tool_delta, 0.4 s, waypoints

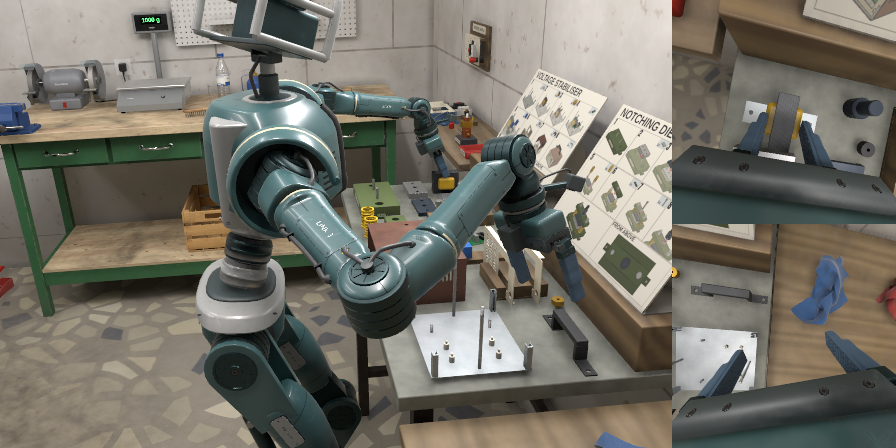R 304 471 869, 33 94 -8, 37 -21 -90, 110. L 296 603 1836, 38 92 3, 7 0 -100, 44. Base. Camera 1524, -2 38 92, 100 4 0

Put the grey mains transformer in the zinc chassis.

R500500500500500500500 L500500500500500500474 B500500500
